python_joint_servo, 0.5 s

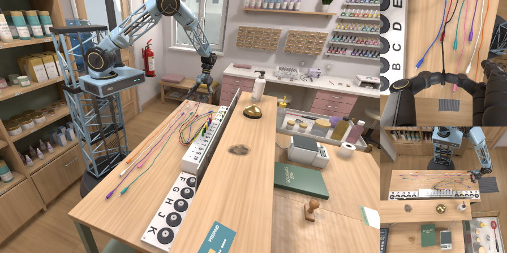R joints -27 48 32 101 -41 55 -115, 499 451 96, 2 -25 -97, -96 -29 5, 4, tips 0 -15 158, 30 95 176, 0 12 160, -30 102 174. Torso joints 591. Camera 1167 -727 682, -46 72 -52, 83 56 4
arm.servo_j([-0.473, 0.836, 0.552, 1.768, -0.715, 0.962, -2.015])
arm.gripper.move(0.004)
arm.move_thumb(0.000, -0.015, 0.158)
arm.move_index(0.030, 0.095, 0.176)
arm.move_middle(0.000, 0.012, 0.160)
arm.move_ring(-0.030, 0.102, 0.174)
torso.move(0.591)

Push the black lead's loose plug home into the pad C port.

arm.servo_j([-0.691, 0.912, 0.364, 1.627, -0.934, 1.305, -2.017])
arm.gripper.move(0.000)
arm.move_thumb(0.000, -0.007, 0.154)
arm.move_middle(0.000, 0.000, 0.153)
arm.move_ring(-0.030, 0.101, 0.174)
